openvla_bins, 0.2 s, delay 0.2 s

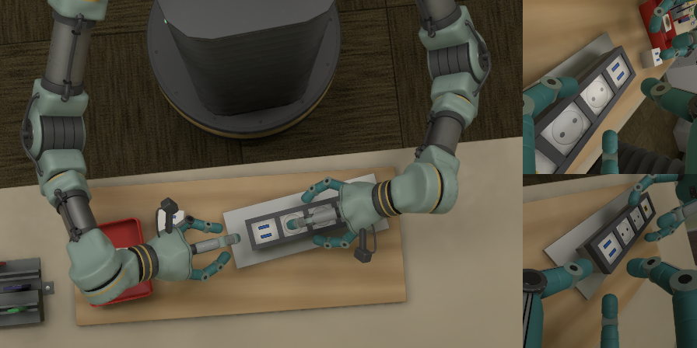R -66 119 1230, 77 -15 62, 51 72 -46, 40, tips 0 -28 147, 24 14 147, -24 14 147. L 83 82 1249, -77 25 59, -58 10 -81, 71, tips 0 43 147, 38 -22 147, -38 -22 146. Base. Camera 1354, 1 -9 -100

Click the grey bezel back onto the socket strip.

139 126 131 128 128 128 72 128 128 128 128 128 128 128 128 128 137 126 129 128 128 128 67 128 125 126 123 131 126 132 131 126 128 128 128
